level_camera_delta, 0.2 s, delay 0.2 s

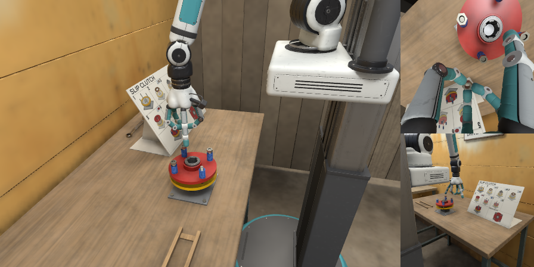R -71 426 756, 0 100 0, -98 0 22, 15, tips 0 -16 132, 98 -32 141, 10 12 132, -9 13 132, -98 -31 141. Base. Camera 591, -2 51 86, 100 4 0

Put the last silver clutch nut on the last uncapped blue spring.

R497501499500500500485t500502498i500500500m498498498r500498499l500500500 B479492500
